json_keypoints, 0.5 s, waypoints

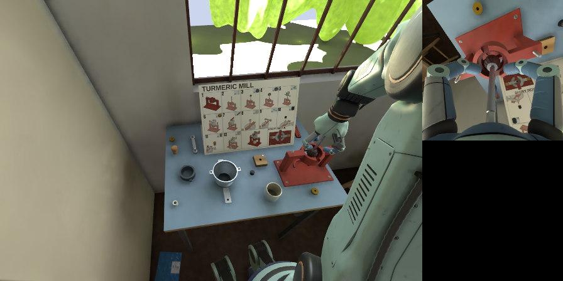R 297 -320 150, 0 -1 -100, 90 44 0, 43, tips 0 -30 132, 26 14 132, -25 14 133. Base. Camera 49 183 676, 60 -23 -77, -35 -94 0
{"arm": {"points": [296.8, -318.1, 270.3, 268.9, -333.8, 150.4, 325.2, -305.8, 150.2], "thumb": [0.0, -29.8, 131.9], "index": [25.7, 14.5, 132.5], "middle": [-25.4, 14.2, 132.5]}, "base": [0.0, 0.0, 0.000]}

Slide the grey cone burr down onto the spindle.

{"arm": {"points": [296.1, -319.9, 282.3, 267.8, -334.1, 162.2, 325.0, -305.7, 162.3], "thumb": [0.0, -29.6, 132.9], "index": [25.8, 14.5, 132.1], "middle": [-25.8, 14.7, 133.1]}, "base": [-0.2, 0.0, 0.000]}
